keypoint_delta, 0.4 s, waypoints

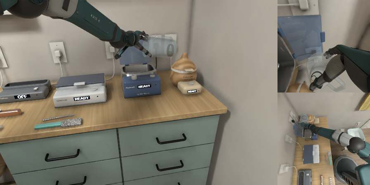R 39 209 910, 70 59 40, -8 -49 87, 96, tips 15 -14 122, 21 101 125, 4 99 126. Camera 1198, -2 46 89, 100 4 0

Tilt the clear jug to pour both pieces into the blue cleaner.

R499515502520473504505498490t500537505i500476503m500483499
